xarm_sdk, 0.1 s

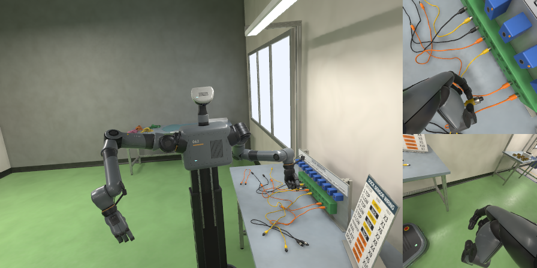R 424 -450 193, -38 17 -91, 89 34 -30, 12, tips 18 26 107, 26 66 109, 6 44 75, -13 40 67. L 201 505 152, 77 0 -64, 64 -6 77, 1, tips 18 -32 108, 25 -55 109, 6 -45 63, -14 -43 56. Base. Camera 1470 -259 849, -96 16 -22, 18 98 -9
right.set_servo_cartesian([423.6, -450.1, 193.2, -161.5, -16.3, 105.5])
right.set_gripper_position(108)
right.move_thumb(17.6, 26.3, 107.5)
right.move_index(25.7, 66.3, 108.6)
right.move_middle(5.6, 43.6, 75.1)
right.move_ring(-13.1, 40.4, 66.9)
left.set_servo_cartesian([201.2, 505.2, 151.7, 130.0, -2.6, 88.2])
left.set_gripper_position(10)
left.move_thumb(17.5, -32.4, 107.7)
left.move_index(24.7, -55.1, 109.2)
left.move_middle(5.6, -45.0, 63.1)
left.move_ring(-13.6, -42.8, 56.1)
base.move(0.0, 0.0, 0.0)

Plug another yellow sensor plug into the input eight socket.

right.set_servo_cartesian([423.6, -449.7, 193.5, -161.5, -16.3, 105.5])
right.set_gripper_position(111)
right.move_thumb(17.5, 26.3, 107.4)
right.move_index(25.7, 66.7, 108.5)
right.move_middle(5.6, 43.7, 74.3)
right.move_ring(-13.1, 40.4, 67.6)
left.set_servo_cartesian([200.4, 524.4, 103.2, 141.8, -6.6, 97.8])
left.set_gripper_position(3)
left.move_thumb(19.5, -43.6, 102.7)
left.move_index(23.7, -43.6, 101.2)
left.move_middle(5.6, -45.1, 63.1)
left.move_ring(-13.4, -42.2, 56.6)
